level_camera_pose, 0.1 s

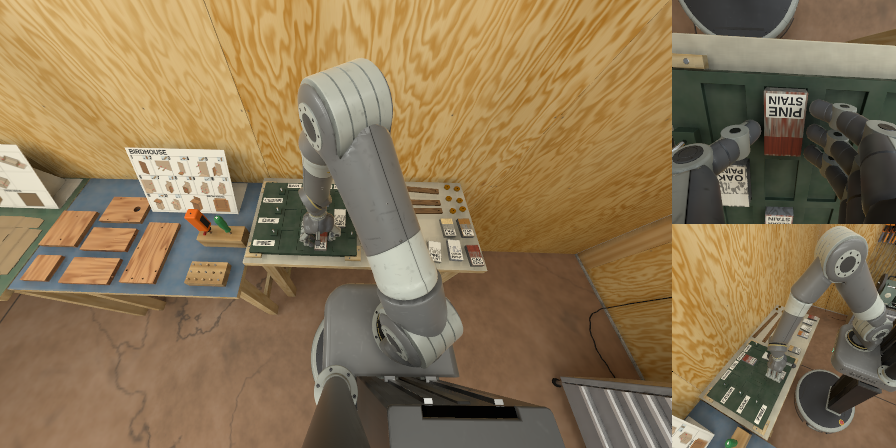R -62 822 412, 0 100 0, -100 0 3, 53, tips 0 -39 175, 30 37 178, 0 37 178, -30 37 178. Base. Camera 879, 0 87 50, 100 0 0
R485705353500600500400500503053t500500500i500500500m500500500r500500500 B500500500

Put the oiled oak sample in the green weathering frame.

R488700353500600500400500503053
